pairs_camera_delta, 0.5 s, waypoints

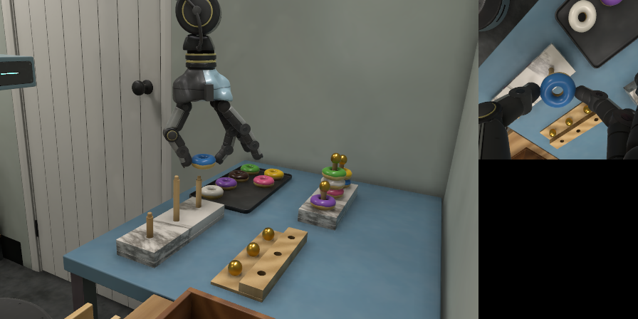R -74 -10 806, 0 96 30, 95 -10 31, 47, tips 0 -37 176, 30 109 169, 0 33 178, -30 107 169. Camera 367, 5 -96 -28

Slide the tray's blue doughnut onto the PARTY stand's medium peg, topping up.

position x=-7 y=+7 z=-7 rotation rx=-0.2 ry=+0.0 rz=+0.4 grip=-15 thumb thumb_x=+0 thumb_y=+3 thumb_z=-1 index index_x=+0 index_y=+0 index_z=+0 middle middle_x=+0 middle_y=-5 middle_z=-1 ring ring_x=+0 ring_y=+1 ring_z=+0
